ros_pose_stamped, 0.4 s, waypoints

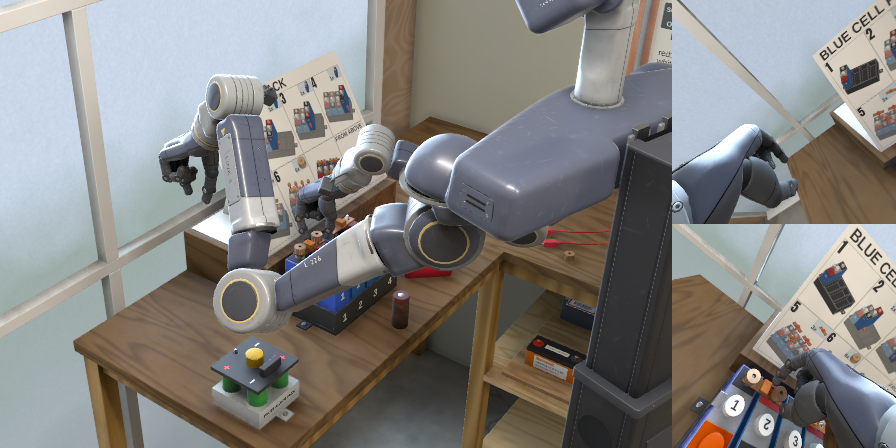R 553 84 148, 0 0 -100, 96 28 0, 6, tips 2 32 124, 29 61 126, 7 44 67, -10 42 60, -21 41 54. L 547 334 324, 0 0 -100, -97 -26 0, 14, tips 15 -26 125, 15 -67 125, 6 -44 74, -10 -40 66, -22 -39 59. Base. Camera -666 954 1085, 68 -51 -52, -60 -80 1
right_pose: {position: {x: 0.5525, y: 0.0837, z: 0.1480}, orientation: {x: -0.599, y: -0.801, z: -0.001, w: 0.000}}
right_gripper: {position: 0.0056}
right_thumb: {thumb_x: 0.0016, thumb_y: 0.0321, thumb_z: 0.1240}
right_index: {index_x: 0.0287, index_y: 0.0611, index_z: 0.1257}
right_middle: {middle_x: 0.0069, middle_y: 0.0445, middle_z: 0.0674}
right_ring: {ring_x: -0.0097, ring_y: 0.0418, ring_z: 0.0601}
right_little: {little_x: -0.0213, little_y: 0.0406, little_z: 0.0541}
left_pose: {position: {x: 0.5465, y: 0.3339, z: 0.3238}, orientation: {x: -0.794, y: 0.608, z: -0.001, w: 0.002}}
left_gripper: {position: 0.0138}
left_thumb: {thumb_x: 0.0154, thumb_y: -0.0265, thumb_z: 0.1246}
left_index: {index_x: 0.0153, index_y: -0.0669, index_z: 0.1252}
left_middle: {middle_x: 0.0065, middle_y: -0.0436, middle_z: 0.0741}
left_ring: {ring_x: -0.0097, ring_y: -0.0400, ring_z: 0.0658}
left_little: {little_x: -0.0215, little_y: -0.0388, little_z: 0.0594}
base: {forward: 0.0000, left: 0.0000, turn_left: 0.000}

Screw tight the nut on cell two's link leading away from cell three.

right_pose: {position: {x: 0.5528, y: 0.0841, z: 0.1479}, orientation: {x: -0.600, y: -0.800, z: -0.001, w: 0.001}}
right_gripper: {position: 0.0000}
right_thumb: {thumb_x: 0.0135, thumb_y: 0.0439, thumb_z: 0.1233}
right_index: {index_x: 0.0229, index_y: 0.0473, index_z: 0.1228}
right_middle: {middle_x: 0.0069, middle_y: 0.0444, middle_z: 0.0693}
right_ring: {ring_x: -0.0098, ring_y: 0.0418, ring_z: 0.0606}
right_little: {little_x: -0.0209, little_y: 0.0407, little_z: 0.0543}
left_pose: {position: {x: 0.5460, y: 0.3334, z: 0.3237}, orientation: {x: -0.794, y: 0.608, z: -0.001, w: 0.002}}
left_gripper: {position: 0.0140}
left_thumb: {thumb_x: 0.0155, thumb_y: -0.0263, thumb_z: 0.1247}
left_index: {index_x: 0.0151, index_y: -0.0668, index_z: 0.1251}
left_middle: {middle_x: 0.0064, middle_y: -0.0436, middle_z: 0.0738}
left_ring: {ring_x: -0.0097, ring_y: -0.0402, ring_z: 0.0657}
left_little: {little_x: -0.0211, little_y: -0.0388, little_z: 0.0587}
base: {forward: 0.0000, left: -0.0001, turn_left: 0.000}
